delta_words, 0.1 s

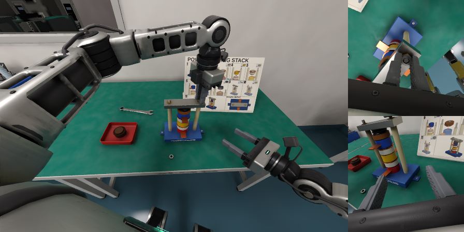R 214 361 241, -60 17 78, 79 0 61, 68. L 101 271 359, 0 100 0, 45 0 -89, 16. Base. Head 17 46. Camera 491, 0 72 70, 100 0 0

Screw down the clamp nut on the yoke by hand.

R right 0 L up 1 away 1 tipaway 0 open 10 B500500500 E499499
